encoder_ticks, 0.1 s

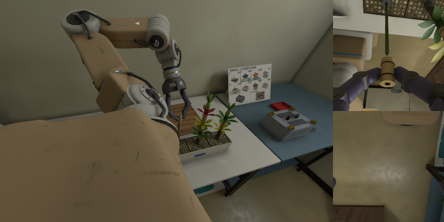R joints 126 22 -103 103 -83 32 80, 366 -182 307, 0 0 -100, 0 100 0, 126, tips 0 -74 146, 0 74 147. L joints 55 127 -44 134 -64 51 -48, 165 404 298, 10 -49 -87, 98 20 0, 11, tips 0 13 145, 0 -14 146. Torso joints 518. Base. Head 77 40. Camera 37 84 617, 17 74 -65, 97 -23 0
3482,2298,878,3225,1099,2408,2954,126,0,-74,146,0,74,147,2673,3491,1551,3574,1318,2623,1507,11,0,13,145,0,-14,146,518,0,0,2048,2923,2508

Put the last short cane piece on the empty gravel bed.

3482,2298,878,3226,1099,2408,2955,126,0,-74,146,0,74,147,2677,3489,1535,3579,1324,2611,1506,0,0,-1,139,0,7,136,518,0,0,2048,2922,2508
